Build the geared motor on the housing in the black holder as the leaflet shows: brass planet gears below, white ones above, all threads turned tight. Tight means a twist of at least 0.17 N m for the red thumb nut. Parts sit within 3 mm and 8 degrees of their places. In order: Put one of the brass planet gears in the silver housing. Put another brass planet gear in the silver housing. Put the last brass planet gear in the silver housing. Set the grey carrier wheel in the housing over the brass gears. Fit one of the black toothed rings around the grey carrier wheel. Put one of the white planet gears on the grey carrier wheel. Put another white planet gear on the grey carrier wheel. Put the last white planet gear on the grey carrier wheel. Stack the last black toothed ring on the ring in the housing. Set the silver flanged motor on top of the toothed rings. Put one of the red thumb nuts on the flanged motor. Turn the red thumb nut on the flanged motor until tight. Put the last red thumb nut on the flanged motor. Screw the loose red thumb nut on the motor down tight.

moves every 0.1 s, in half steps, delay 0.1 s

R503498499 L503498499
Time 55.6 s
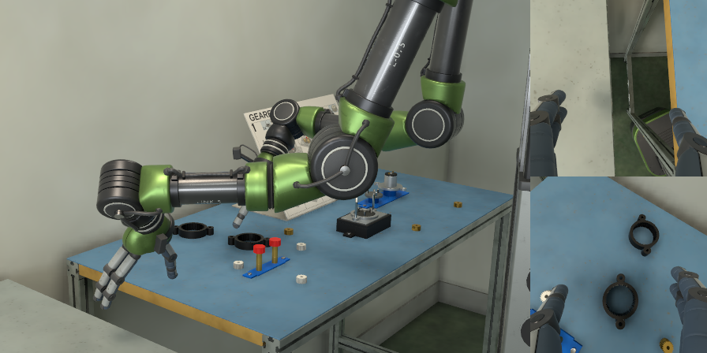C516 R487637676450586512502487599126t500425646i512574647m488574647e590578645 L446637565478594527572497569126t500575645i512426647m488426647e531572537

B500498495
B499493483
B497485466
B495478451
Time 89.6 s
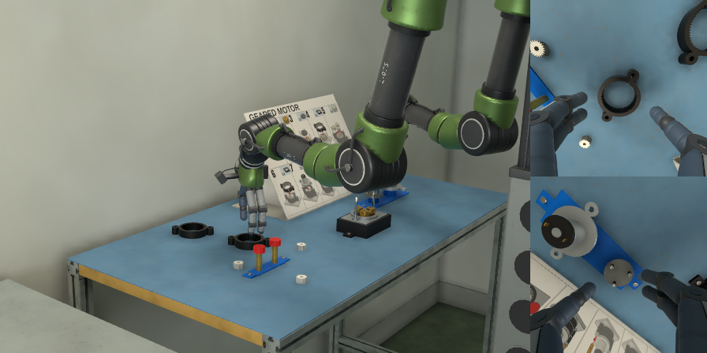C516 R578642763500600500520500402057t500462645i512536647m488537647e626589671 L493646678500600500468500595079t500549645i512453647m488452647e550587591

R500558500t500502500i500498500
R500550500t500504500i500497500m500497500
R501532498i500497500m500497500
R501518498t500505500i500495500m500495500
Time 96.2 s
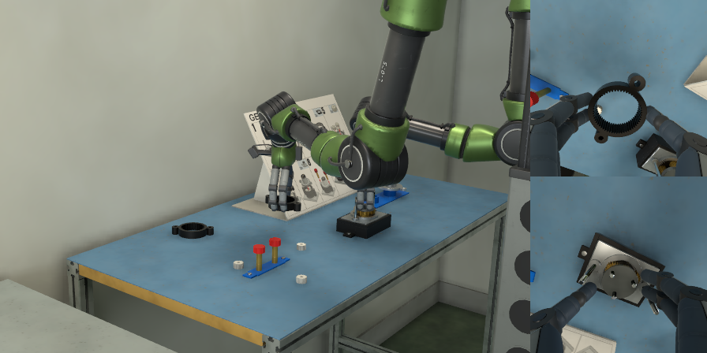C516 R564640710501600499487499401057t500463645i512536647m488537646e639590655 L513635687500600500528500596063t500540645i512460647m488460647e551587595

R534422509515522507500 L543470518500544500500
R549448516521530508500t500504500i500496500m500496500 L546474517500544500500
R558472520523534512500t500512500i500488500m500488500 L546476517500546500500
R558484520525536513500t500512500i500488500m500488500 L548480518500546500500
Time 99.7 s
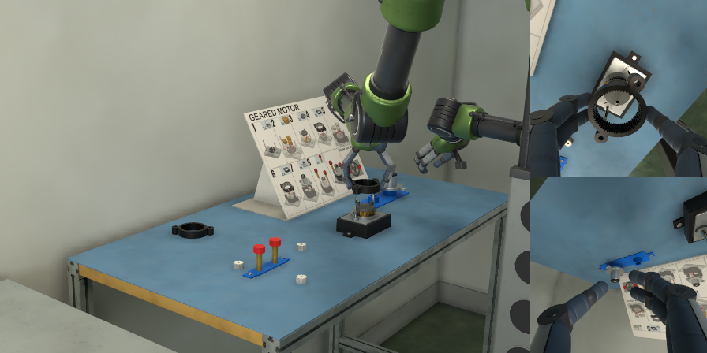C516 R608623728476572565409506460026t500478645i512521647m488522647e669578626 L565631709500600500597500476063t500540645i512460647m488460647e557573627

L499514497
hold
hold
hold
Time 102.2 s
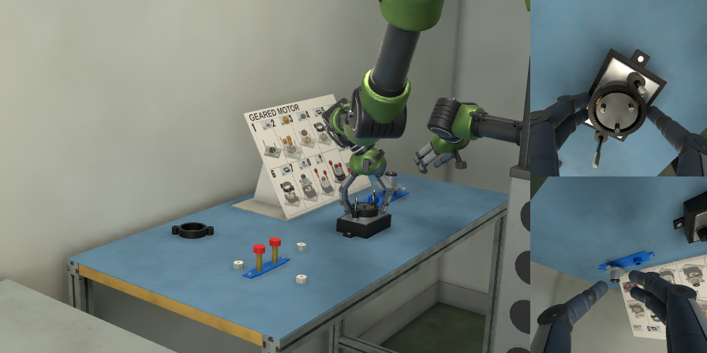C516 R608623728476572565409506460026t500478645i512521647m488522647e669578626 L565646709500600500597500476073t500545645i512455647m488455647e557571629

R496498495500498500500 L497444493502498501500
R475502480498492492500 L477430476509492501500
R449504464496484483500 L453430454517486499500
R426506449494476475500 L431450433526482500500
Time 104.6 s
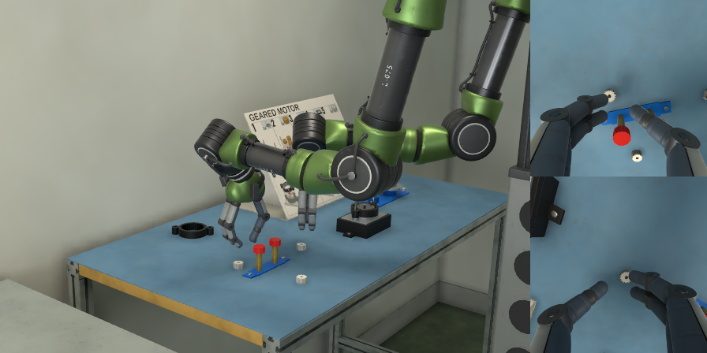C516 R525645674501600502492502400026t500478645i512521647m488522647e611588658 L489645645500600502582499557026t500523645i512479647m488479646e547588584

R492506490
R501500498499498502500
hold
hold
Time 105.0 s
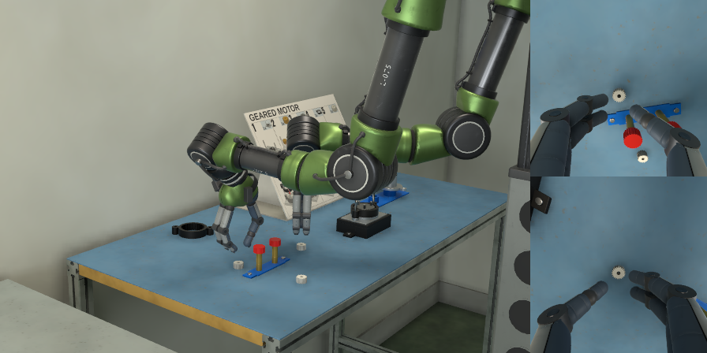C516 R523646672500600500494500400026t500478645i512521647m488522647e608587657 L487646643500600500581500559027t500523645i512479647m488479646e546588585

L502500501
hold
hold
hold
hold
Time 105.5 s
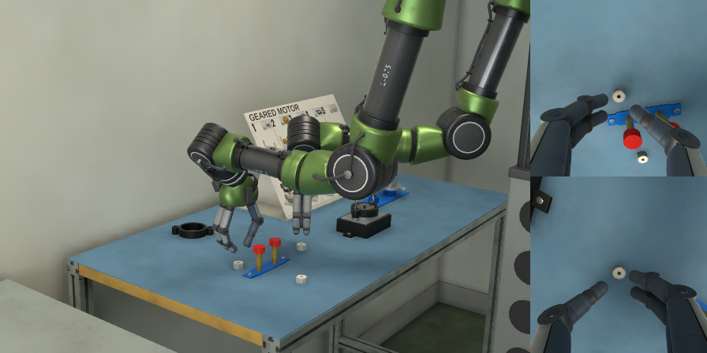C516 R523646673500600500494500400026t500478645i512521647m488522647e608587657 L487646643500600500581500559027t500523645i512479647m488479646e546588585

R503524502t500502500i500498500m500499500
R503546502t500506498i500495498m500496499
R504560500t500502500i500498500m500499500
R503552499t500505499i500496499m500496499
R503534499t500503501i500497501m500496501
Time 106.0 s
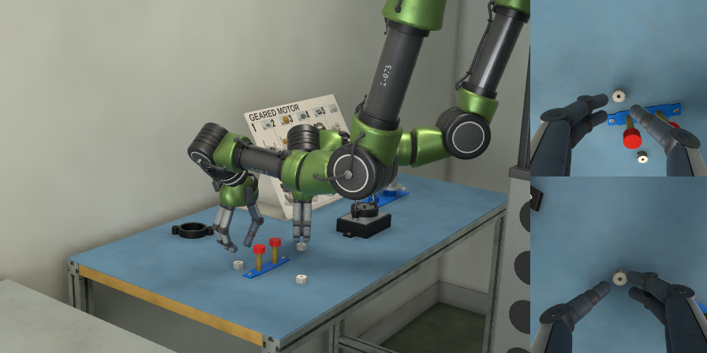C516 R523652673500600500494500400020t500481645i512518646m488519646e608587657 L487646643500600500581500559027t500523645i512479647m488479646e546588585

R503518499t500503501i500496501
Rt500503501i500496501m500496501
Rt500505500i500495500m500495500
Rt500501500i500494500m500494500
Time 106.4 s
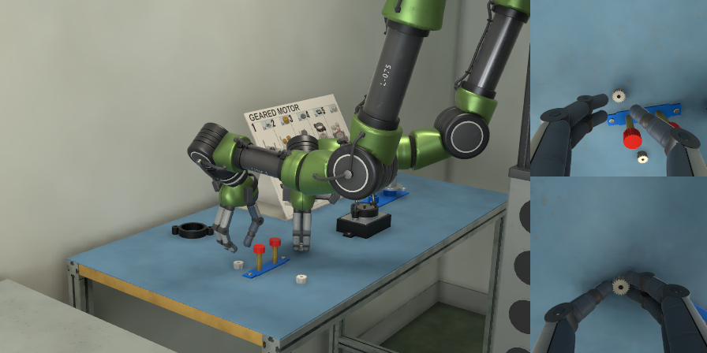C516 R523657673500600500494500400014t500484646i512515647m488516647e607586657 L487646643500600500581500559027t500523645i512479647m488479646e546588585

Rt500503499i500496499m500497499
R503504502t500508496i500493497m500493497
Rt500513494i500490495m500490495
R503500502t500513494i500489495
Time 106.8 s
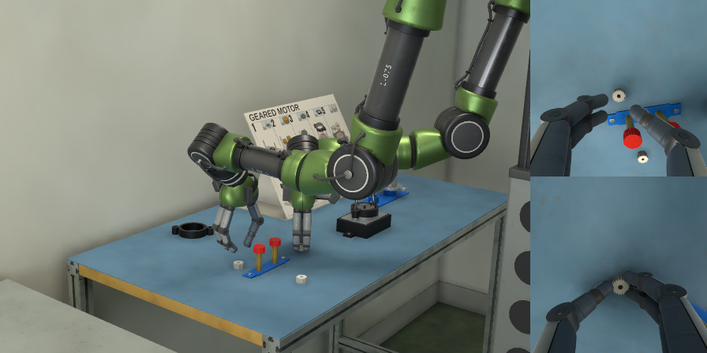C516 R523657673500600500494500400011t500486646i512514647m488514647e607586657 L487646643500600500581500559027t500523645i512479647m488479646e545588585

R503496502m500489496
R503486502i500490496
R503474499
R503462499
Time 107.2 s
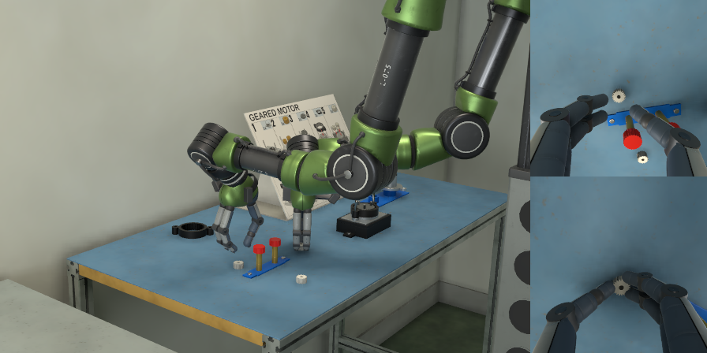C516 R523656673500600500494500400009t500487645i512513646m488514647e608587657 L487646643500600500581500559027t500523645i512479647m488479646e545588585

R503458499
R503470499
R503484499
hold
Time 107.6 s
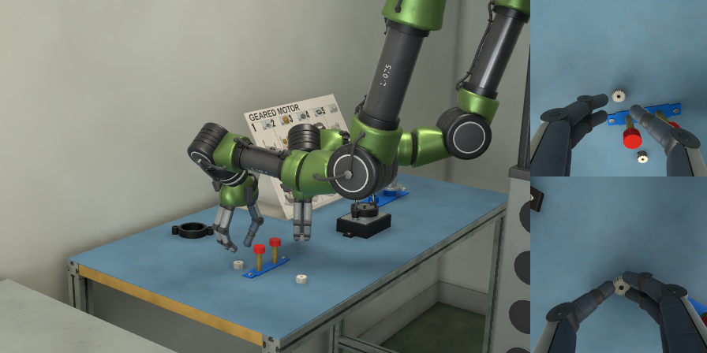C516 R523650673500600500494500400009t500487645i512513646m488514647e609587658 L487646643500600500581500559027t500523645i512479647m488479646e546588585

hold
hold
R515480514500496500500 L503522502t500499499i500501499
R529462530500492500500 L503546502t500494498i500505498m500503499
R546440547500486500500 L503560502t500499500i500501500m500500501
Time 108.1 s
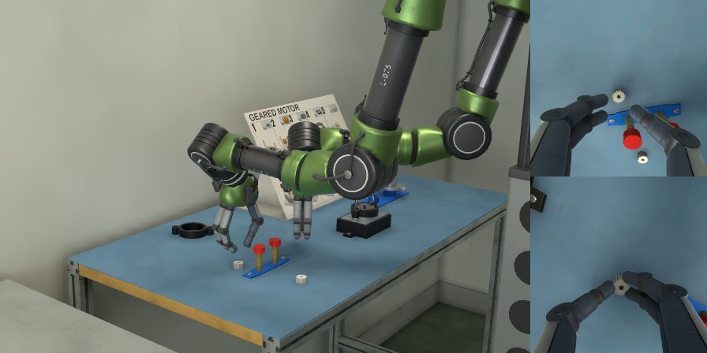C516 R524649673500600500495500400009t500487645i512513646m488514647e609587658 L487647643500600500581500559026t500522645i512479647m488479646e545588585

R557428559498480499500 L504552500t500496499i500503499m500503499
R565420566498476499500 L504534500t500500501i500501501m500502501
R569422571498474499500 L502518501t500497501i500503501m500504500
R573436576498472499500 L502506501i500503501m500504501
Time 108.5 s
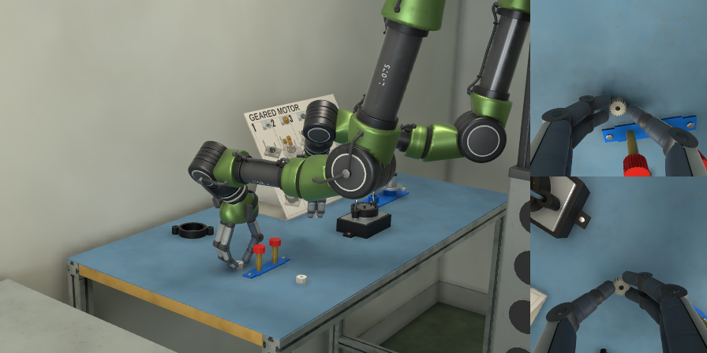C516 R532638683500600499505499400009t500487645i512513646m488514647e619589659 L488656643500600500581500559020t500519644i512482646m488481646e545588586

R577450581497472501500 Lt500496500i500504500m500505500
R579472585497472501500 Lt500495500i500505500m500505500
R581488586500472500500 Lt500495500i500505500m500505500
R577506581500476500500 Lt500497500i500505500m500505500
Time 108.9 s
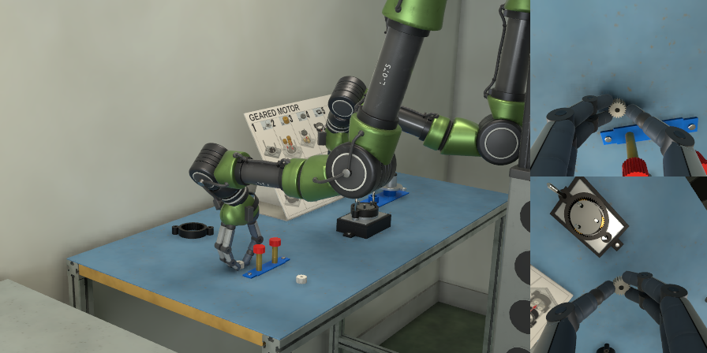C516 R545628696500600497522497402009t500487645i512513646m488514647e631590659 L488657643500600500581500559014t500517646i512485647m488486647e545587586

R569514574500480500500 Lt500498499i500502499m500501499
R554514557500486500500 L499502497t500493497i500505498m500504498
R540512541500490500500 L499498497t500488495i500508497m500508497
R524506522 L499488497t500486494i500509496m500509496
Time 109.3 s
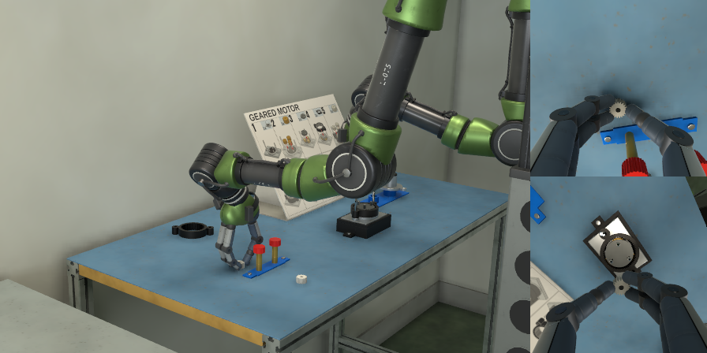C516 R558630710501600496535496406009t500487645i512513646m488514647e638590656 L488657644500600500581500559012t500516646i512487647m488488647e545587586

R511502509 L501474498i500509496m500509496
L501462498i500510496m500510496
L503458499t500489496
L503470499
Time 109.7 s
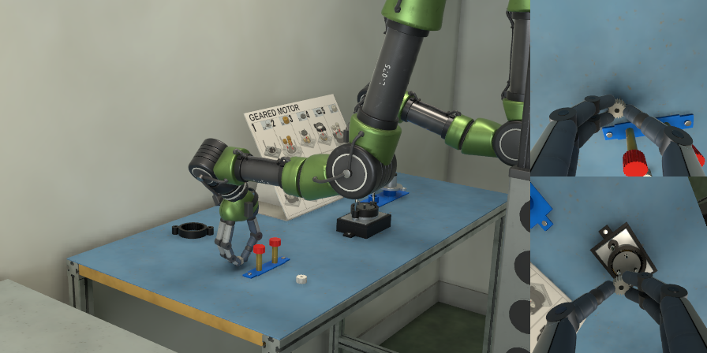C516 R561631713501600496537496407009t500487645i512513646m488514647e640590655 L488653643500600500581500559009t500514644i512487646m488488646e545588585

L503484499
Rt500511496
hold
hold
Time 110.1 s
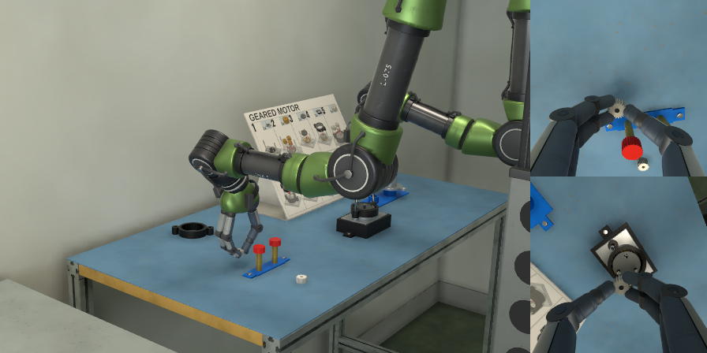C516 R561630713501600496537496407009t500487645i512513646m488514647e640590655 L488650643500600500581500559009t500514645i512487646m488488646e545588585

hold
hold
L502500501
hold
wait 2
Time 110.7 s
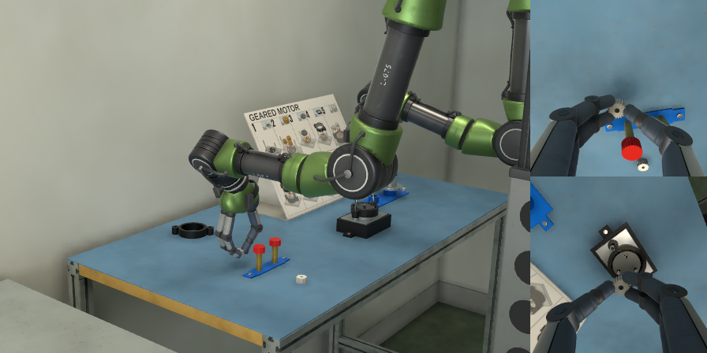C516 R561630713501600496537496407009t500487645i512513646m488514647e640590655 L488650644500600500581500559009t500514645i512487646m488488646e545588585

R501518498
R503536499502498501500
R503546499
R502542501
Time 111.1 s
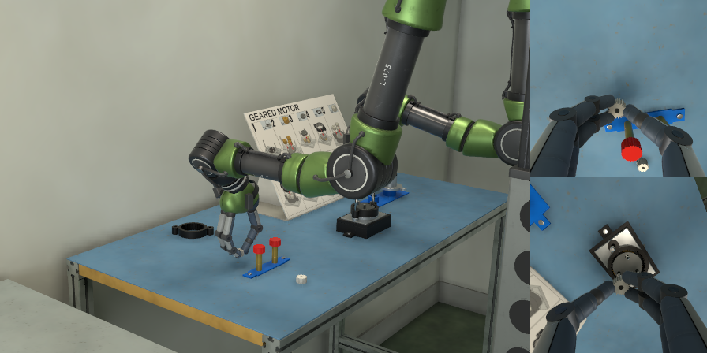C516 R561634713501600497537497407009t500487645i512513646m488514647e640590654 L488650644500600500581500559009t500514645i512487646m488488646e545588585

R500532500
R501522498
R501516498
R503512499
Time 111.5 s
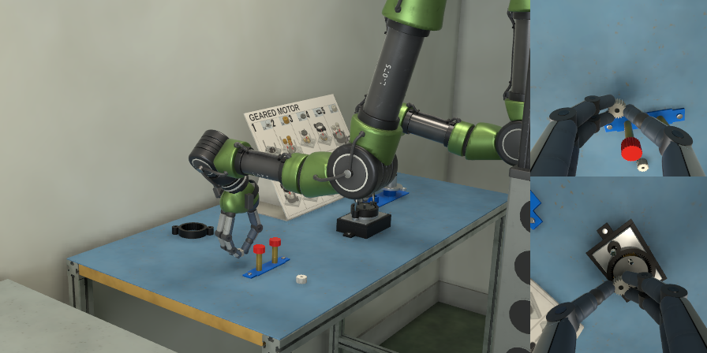C516 R560640713500600497537497407009t500487645i512513646m488514647e641590654 L488650644500600500581500559009t500514645i512487646m488488646e545588585

R503508499
hold
hold
R501500498
hold
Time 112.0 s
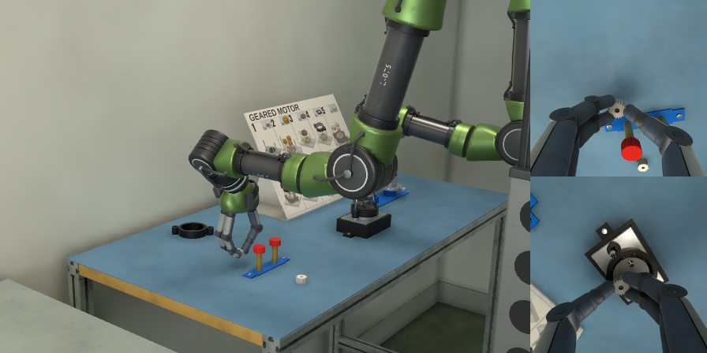C516 R561641713500600497537497407009t500487645i512513646m488514647e641590654 L488650644500600500581500559009t500514645i512487646m488488646e545588585

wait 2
R501500498t500506498i500495498m500494498
R501502498t500501500i500499500m500499500
Rt500499500i500502500m500502500
Rt500497500i500503500m500503500
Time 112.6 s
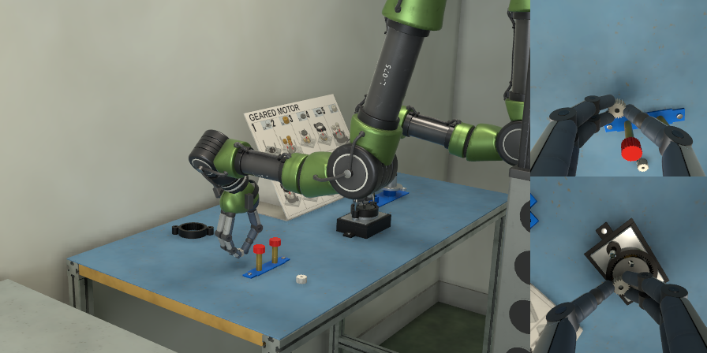C516 R560642713500600497537497407011t500486645i512513647m488514647e641590654 L488650644500600500581500559009t500514645i512487646m488488646e545588585

Rt500496500i500503500m500503500
Rt500497500
R503496499t500498500i500502500
R503490499t500496500i500504500m500503500
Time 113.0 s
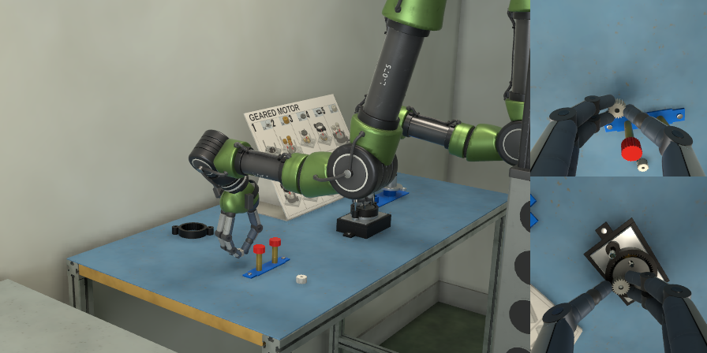C516 R560642713500600497537497407018t500482645i512517647m488518647e641590654 L488650644500600500581500559009t500514645i512487646m488488646e545588585

R504472500503504502500t500496500i500504500m500504500
R509454501505510503500 L504494500
R521448504511522505500t500498500 L520476513
R535452508515532507500 L540456530
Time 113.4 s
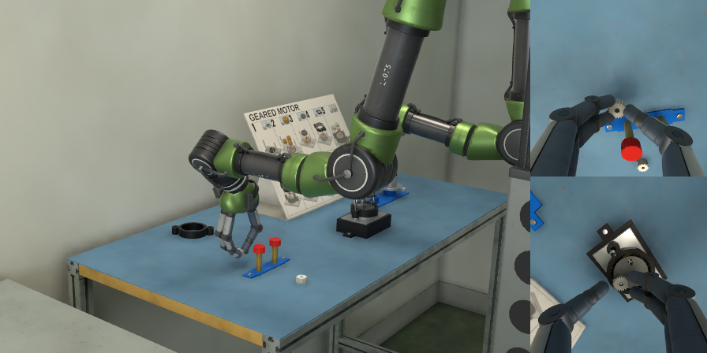C516 R561638713499600498535499407025t500479645i512521647m488521647e642590654 L488650644500600500581500559009t500514645i512487646m488488646e545588585

R546466512518538509500 L560434547
R551474513518540509500 L573420557499502502500
R549482512519542512500 L583414563
R546486512519542512500 L587418568500504500500
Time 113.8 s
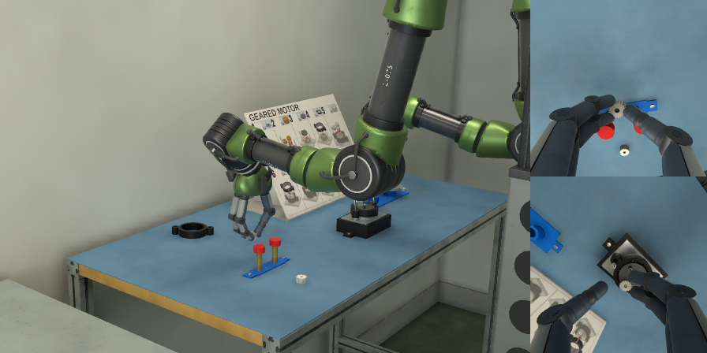C516 R568631715495600508515509402027t500478645i512521647m488522647e647589651 L496640651499600500581501559009t500514645i512487646m488488646e549588585

R545490511518542513500 L592430571500504500500t500490497m500511496
R542490512517540515500 L594444575500504500500
R543492510517540515500 L600460578500504500500
R543492510517540518500 L605474582500504500500
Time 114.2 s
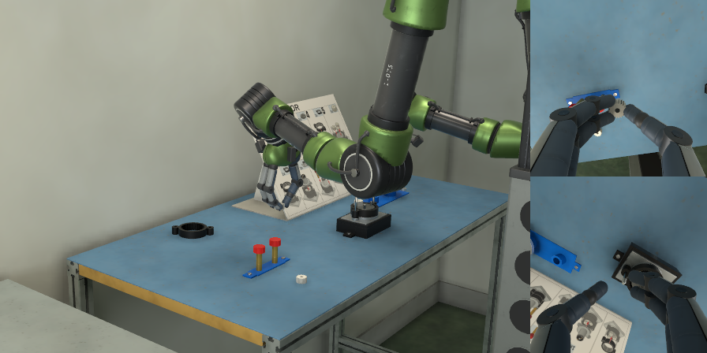C516 R575629718491597521489520403027t500477645i512521647m488522647e653588647 L512627663498600499582502557009t500515645i512487646m488489646e552588588

R543492510517540518500 L606488583500504500500
R541492509516538519500 L607496585500504500500
R541492509515538521500 L605504584500504500500
R541492509514538523500 L605508584
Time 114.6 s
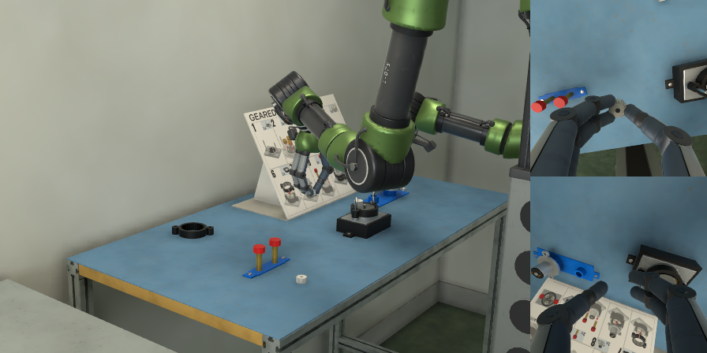C516 R582628720487594533464526411027t500477645i512521647m488522647e659586645 L530624678498600498583503555009t500515645i512488646m488489646e554588593

R543492510514538523500 L606514583500504500500
R541492509513538525500 L605518582
R543492510515536526500 L599520576
R543492510514536527500 L590520570502502501500
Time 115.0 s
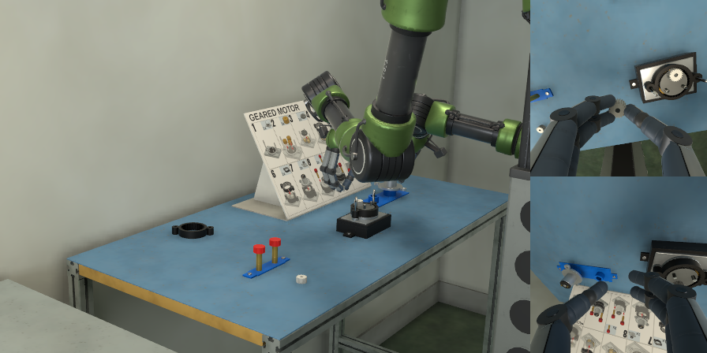C516 R590626722483588544441527424027t500477645i512521647m488522647e663584641 L549627693497600497585504553009t500515645i512488646m488489646e556585602

R545492511514534527500 L571518556
R548492511513534529500 L551512539
R549492512512534531500 L528506520
R552490511512532531500
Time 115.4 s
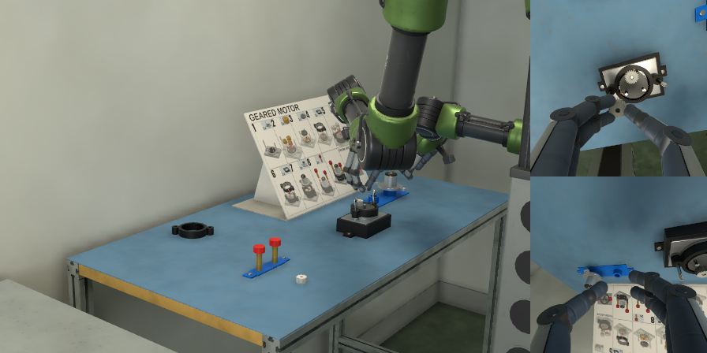C516 R597625725479581555422520441027t500477645i512521647m488522647e667581636 L563630704497600497585504552009t500515645i512488646m488489646e559583610

R551490513511528528500 L504500498
R548490511509524524500
R532494506
R516496501
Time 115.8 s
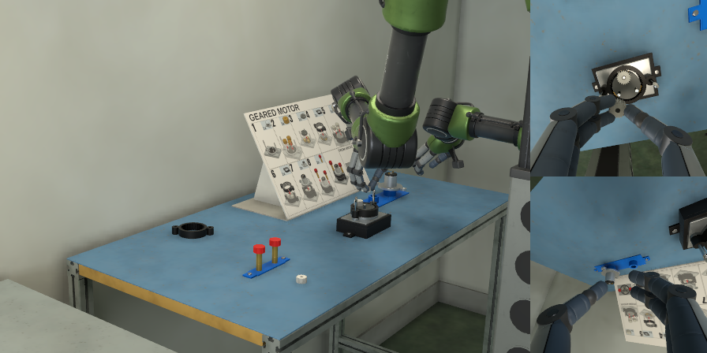C516 R606624728476573564410509457027t500477645i512521647m488522647e669578628 L564630705497600498585504552009t500515645i512488646m488489646e560582611

R504498498501502503500
R501498498
hold
hold
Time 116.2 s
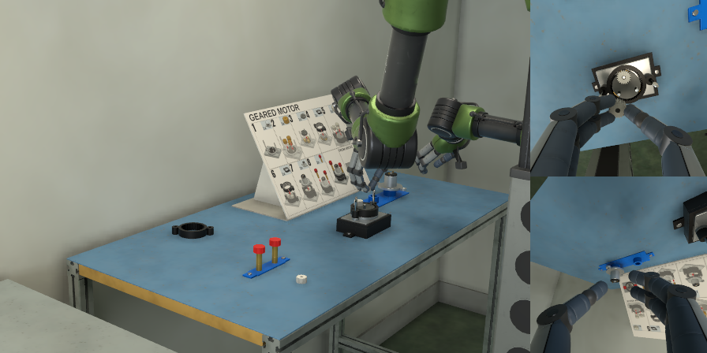C516 R608623728476572565409506460027t500477645i512521647m488522647e669577626 L564630705497600498585504552009t500515645i512488646m488489646e560582611

hold
R500498496
R499498494 L498498496
hold
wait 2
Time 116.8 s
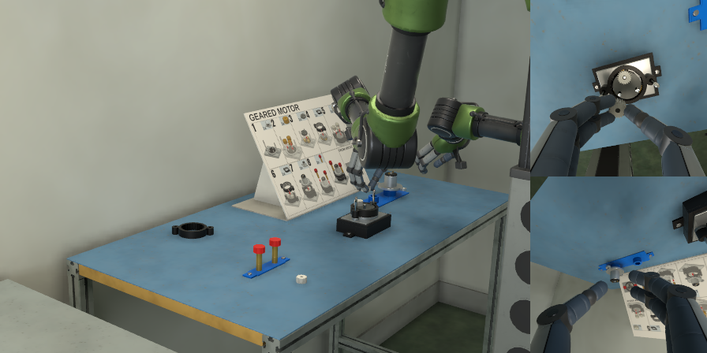C516 R608623728476572565409506460027t500477645i512521647m488522647e669577626 L564630705497600498585504552009t500515645i512488646m488489646e559582611

L501518498501500498500
L501534498500500496500
L501544498501500494500
L500540500
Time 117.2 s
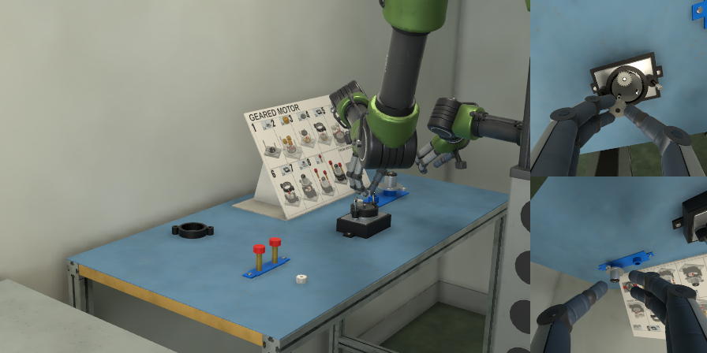C516 R608623728476572565409506460027t500477645i512521647m488522647e669577626 L564634705498600498585503552009t500515645i512488646m488489646e559582611

L500530500
L500522500
L499516497
L499512497
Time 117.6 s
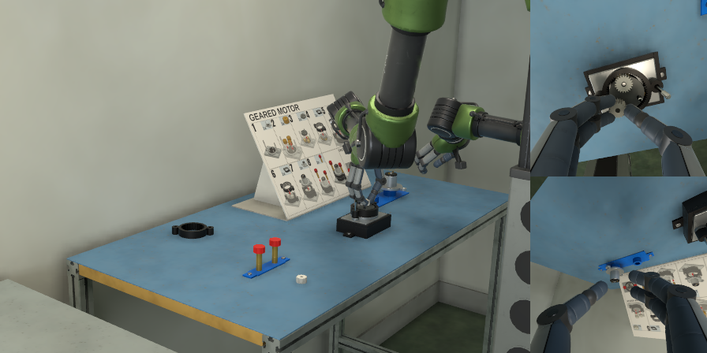C516 R608623728476572565409506460027t500477645i512521647m488522647e669577626 L564640705500600498585501552009t500515645i512488646m488489646e559582611

L500508496
hold
hold
hold
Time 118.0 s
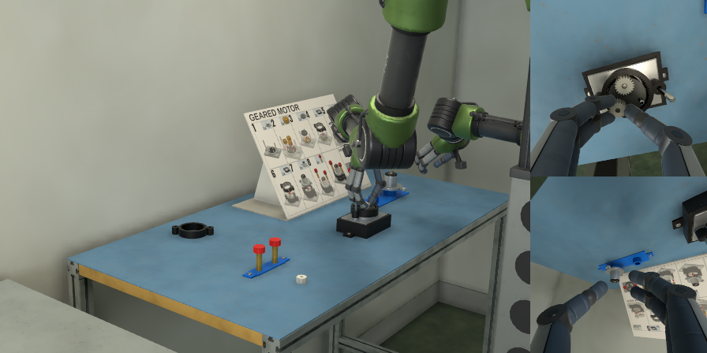C516 R608623728476572565409506460027t500477645i512521647m488522647e669577626 L564641705500600499585501552009t500515645i512488646m488489646e559582611

L501500498t500491497i500507498m500507497
L501502498t500497499i500502499m500503499
Lt500501500i500499500m500499500
Lt500502500i500498500m500498500
Lt500503500i500497500m500497500
